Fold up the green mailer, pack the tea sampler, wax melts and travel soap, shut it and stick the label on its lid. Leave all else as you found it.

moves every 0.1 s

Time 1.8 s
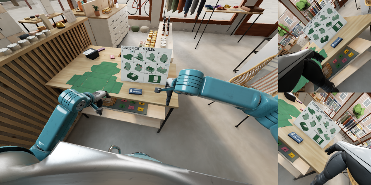C551 R536599327500600500519500598096t515488623i521606624m504606625e601561279 L447620324500600500481500402096t515512623i521394624m504394625e403604248 E511552

hold
B502502502
B509506506
B518513512
B526519518
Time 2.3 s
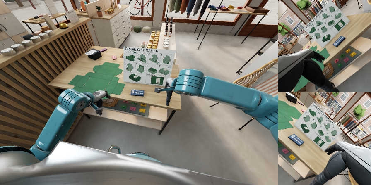C551 R536598327500600501519499598096t515488623i521606624m504606625e600561280 L446620324500600500481500402096t515512623i521394624m504394625e403604249 E511552

B534525523
B540530527
B546534531
B549537534
B552539535
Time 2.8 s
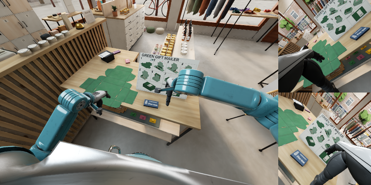C551 R536599327500600500519500598096t515488623i521606624m504606625e600561279 L446620324500600500481500402096t515512623i521394624m504394625e403604248 E511552

B553540536
B552540536
B550539535
B547536533
B543532530
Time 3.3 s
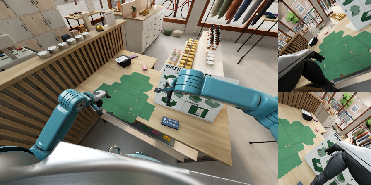C552 R536599326500600500519500598096t515488623i521606624m504606625e603561275 L447620324500600500481500402096t515512623i521394624m504394625e405604246 E511552

B537527525
B530522520
B522517515
B514510510
B505504504
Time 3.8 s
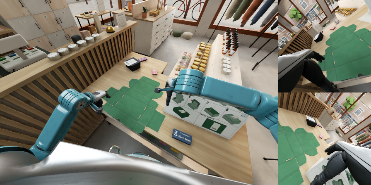C552 R537599326501600500519500598096t515488623i521606624m504606625e601561278 L447620324500600500481500402096t515512623i521394624m504394625e404604248 E511552

hold
hold
hold
hold
hold
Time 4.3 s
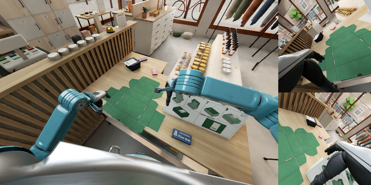C551 R536599326500600500519500598096t515488623i521606624m504606625e601561279 L447620324500600500481500402096t515512623i521394624m504394625e403604248 E511552

hold
E498500
E482503
E454508
E429513
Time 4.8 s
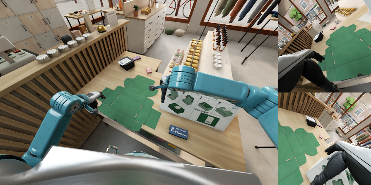C553 R526598330500600500508500600096t515488623i521606624m504606625e595561290 L437620318500600500492500400096t515512623i521394624m504394625e402604238 E504553

E421514
E437511
hold
hold
hold
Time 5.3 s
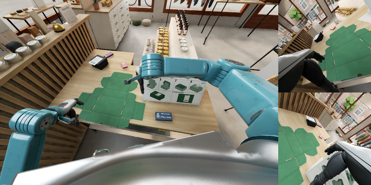C555 R500598335500600500482500598096t515488623i521606624m504606625e577560314 L417619300500600500518500402096t515512623i521394624m504394625e404603214 E489555

hold
hold
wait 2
R520492504498503500500t500505501i500495501m500494500
R541484508496506500500t500511501i500489501m500489500
R552480510496508500500t500511501i500488501m500488500
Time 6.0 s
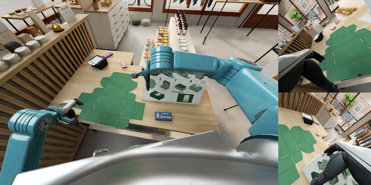C555 R508594337500600498486502599092t515493624i521600626m504601625e584558312 L417619300500600500518500402096t515512623i521394624m504394625e404603214 E489555

R551481509496508500500t500512500i500488500m500488500
R550481509495508500500t500512500i500489500m500488500e539482483
R550481510495508499500t500512500i500489500m500488500e538481481
R550480510495507499500t500513500i500489500m500488500e535482479
R550480510495507500500t500511500i500489500m500489500e530483478
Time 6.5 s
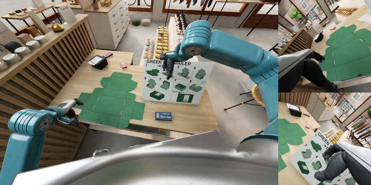C555 R537583341499599488501512599052t515513624i521580626m504580625e604550303 L417619300500600500518500402096t515512623i521394624m504394625e404603214 E489555

R549481511496508500500t500504500i500498500m500499500e527485478
R547483515496507499500t501514498i500491499m500495499e521487481
R539488527497505499500t500501500i500498500m500497500
R529493539498504500500t500505499i500494499
R517499547t499497500i500501500
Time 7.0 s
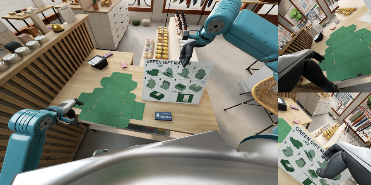C555 R557577355497598483511518598036t515522624i521572625m504574625e613544296 L417619300500600500518500402096t515512623i521394624m504394625e404603214 E489555

R509503551t500498500
R505505552
R504504549
R502503531
R500502512
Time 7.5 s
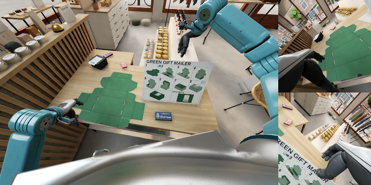C555 R560578376497598482511518598039t515520624i521573625m504574625e603545305 L417619300500600500518500402096t515512623i521394624m504394625e404603213 E489555

hold
hold
hold
R501511498
R502521496
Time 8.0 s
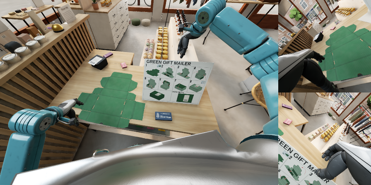C555 R560581376498598483511517598039t515520624i521573625m504574625e603546304 L417619300500600500518500402096t515512623i521394624m504394625e404603214 E489555

R503527495500501500500e507508493
R503525495e506506494
R501516497
hold
hold
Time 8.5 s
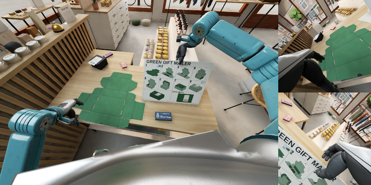C555 R561590374498599483512517598039t515520624i521573625m504574625e605549302 L417619300500600500518500402096t515512623i521394624m504394625e404603214 E489555

hold
Rt500504500i500496500m500495500
hold
Ri500496500m500495500
Rt500503500i500496500m500495500
Rt500503500i500496500m500495500
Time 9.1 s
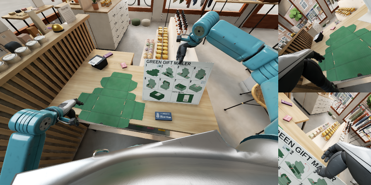C555 R561590374498599483512517598030t515524624i521569625m504568625e605549302 L417619300500600500518500402096t515512623i521394624m504394625e404603214 E489555

Ri500496500m500495500
Rt500503500i500496500m500495500
Rt500503500i500496500m500495500
Rt499503500i500496500m500495500
Rt499503500i500495500m500495500
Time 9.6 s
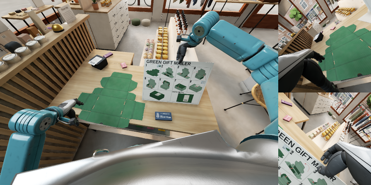C555 R561590374498599483512517598018t515528624i521562625m504559626e605549302 L417619300500600500518500402096t515512623i521394624m504394625e404603214 E489555

Rt500503500i500495500m500495500
Rt500504500i500495500m500495500
Rt500504500i500495500m500494500
Rt500504500i500495500m500495500
Rt500499500i500495500
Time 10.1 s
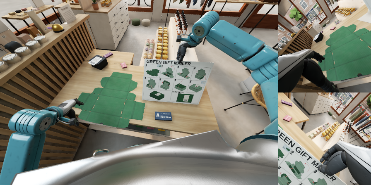C555 R561590374498599483512517598006t515532624i521554626m504552626e605549302 L417619300500600500518500402096t515512623i521394624m504394625e404603214 E489555

Rt500501500i500498500
Rt501507498i500497498m500498498
Rt502517495i499492496m500496497
Rt503525491i499487494m500493496
Rt502522491i499488494m501492496
